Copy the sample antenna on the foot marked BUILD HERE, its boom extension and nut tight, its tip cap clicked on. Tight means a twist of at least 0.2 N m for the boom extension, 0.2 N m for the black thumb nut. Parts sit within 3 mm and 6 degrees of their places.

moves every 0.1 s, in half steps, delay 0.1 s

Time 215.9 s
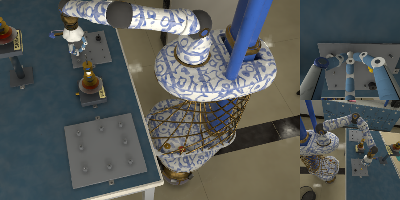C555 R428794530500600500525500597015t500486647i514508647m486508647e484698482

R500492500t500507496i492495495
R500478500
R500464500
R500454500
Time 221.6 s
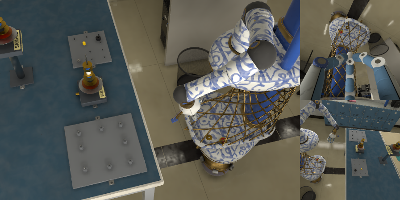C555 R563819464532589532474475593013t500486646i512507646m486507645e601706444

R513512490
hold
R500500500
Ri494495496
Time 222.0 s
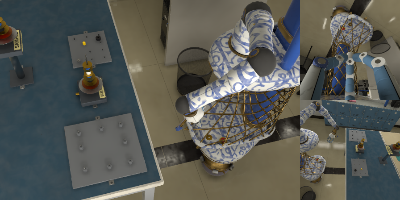C555 R567823461535586536470475592013t500486646i512507646m487507646e602711443

hold
R500502500
R500510500e498510499
R500518500e500520500
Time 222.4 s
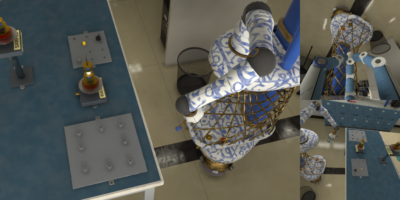C555 R567823461536587535470475592013t500486646i513507646m487507646e602711443

R499524502e500526500
R499530502e500532500
R500538500e497538501
R500544500e497544501
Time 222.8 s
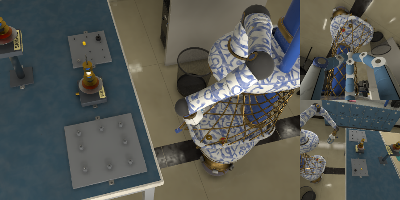C555 R567829461536587535470475592013t500486646i513507646m487507646e602716443

R500548500e498548499
R500548500e498548499
R500546500e498546499
R500542500e500542500
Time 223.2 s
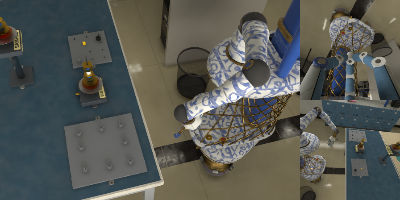C555 R567839461536587535470475592013t500486646i513507646m487507646e601727442

R500540500e500540500
R500540500e500540500
R500538500e500538500
R500536500e500538500
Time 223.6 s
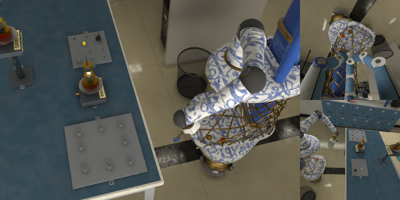C555 R567849461535587535470475592013t500486646i513507646m487507646e601736442

R500538500e500540500
R500540500e500540500
R500538500e500538500
R500538500e500538500
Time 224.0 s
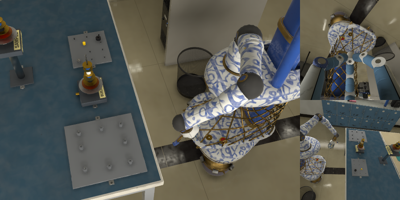C555 R567857461536587535470475592013t500486646i513507646m487507646e601744442

R500538500e500538500
R500538500e500538500
R500536500e500538500
R500536500e500538500
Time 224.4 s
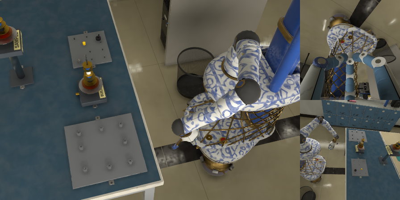C555 R567866461535587535470475592013t500486646i513507646m487507646e601753442

R499538502e500540500
R499538502e500540500
R500538500e500538500
R500536500e500538500
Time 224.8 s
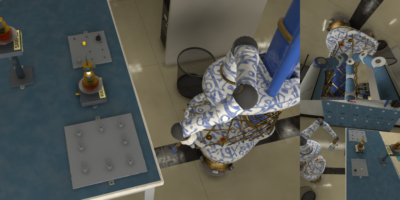C555 R567874461536587535470475592013t500486646i513507646m487507646e601761442

R500536500e500538500
R500536500e500536500
R500536500e500536500
R500538500e500538500
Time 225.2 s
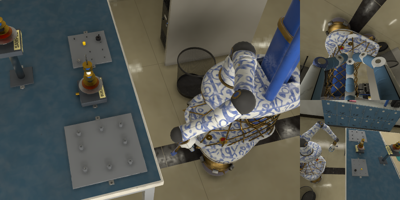C555 R567882461536587535470475592013t500486646i513507646m487507646e601769442

R500540500e500540500
R500538500e500540500
R500536500e500538500
R500536500i493496497m506495497e500536500
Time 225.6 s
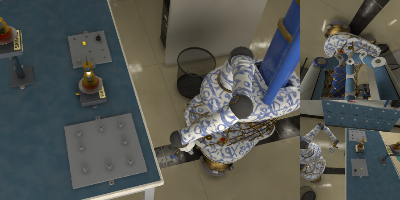C555 R567891461536587535470475592013t500486646i513507646m487507646e601778442

R500538500e500536500
R500536500e500536500
R500534500e500536500
R500534500e500536500
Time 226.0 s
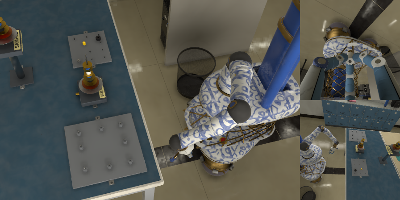C555 R567899461535587535470475592013t500486646i513507646m486507646e601786442

R500536500e500536500
R500534500e500534500
R500526500e502528501
R500518500e504522502
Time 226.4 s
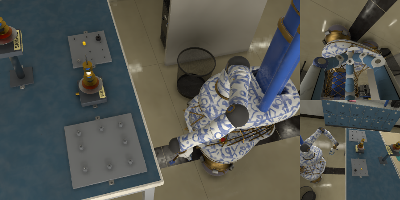C555 R567907460535587535470475592013t500486646i513507646m486507646e601794442

R499512502e504514502
hold
R500500500
hold
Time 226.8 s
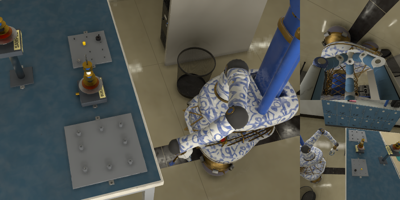C555 R567909461535587535470475592013t500486646i513507646m486507646e602797443

hold
R512506512
R524512525i494495497m507496497
R537518540497500501500
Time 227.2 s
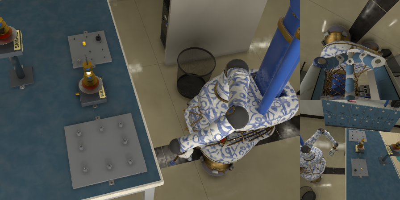C555 R568910462535587535470475592013t500486646i513507646m486507646e602797443

R548524551
R554526556499498502500
R554526558499498502500
R554522558499500502500e512500498
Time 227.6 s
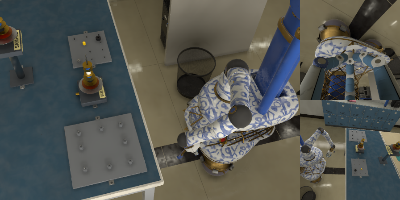C555 R579915473534588534470476592013t500486646i513507646m487508646e605795443

R551522554499500502500e507502499
R547520548e498502499
R540516543e494502499
R541514541e494502499
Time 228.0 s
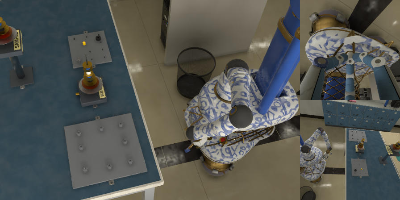C555 R590920485533588534470476592013t500486646i513507646m487508646e606795443

R539514541e494506499
R539512541e494510499
R539512541e489510500
R541512541e485512500
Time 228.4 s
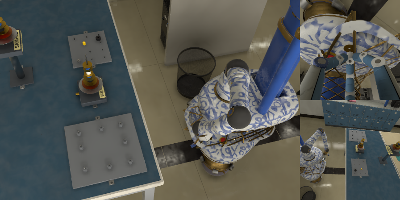C555 R599923494533588534470476592013t500486646i513507646m487508646e604796442

R537510535e487512499
R521506522e492510499
Re496506500
R502500501
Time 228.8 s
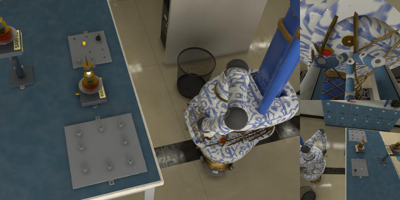C555 R605924500533588534470476592013t500486646i513507646m487508646e602798442

hold
hold
hold
R500494500
R500480500e500482500
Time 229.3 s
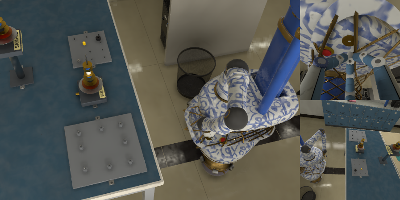C555 R605924500533588534470476592013t500486646i513507646m487508646e602799442

R500466500e498466499
R500460500e498460499
R500462500e500464500
R500472500e500474500
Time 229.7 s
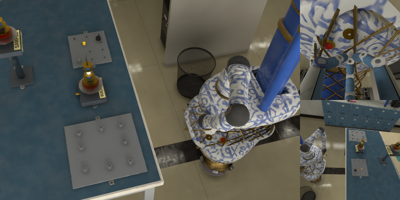C555 R605917500534588534470476592013t500486646i513507646m487508646e602792442

Re501486498
hold
hold
hold
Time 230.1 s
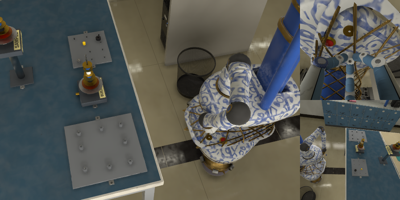C555 R605915500533588534470476592013t500486646i513507646m487508646e602789442

R499506497500508500500
R501514492500516500500
R505522487501522498500
R506530485501530498500
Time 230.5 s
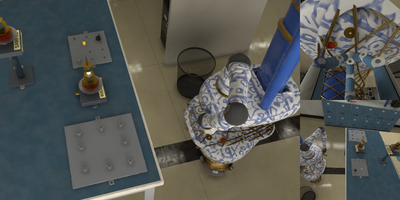C555 R606917498536588531477476594013t500486646i513507646m487508646e600790442

R504530486501532498500e465534505
R505528487500530496500i493496496e467534506
R505526489499522497500
R505524493500512500500
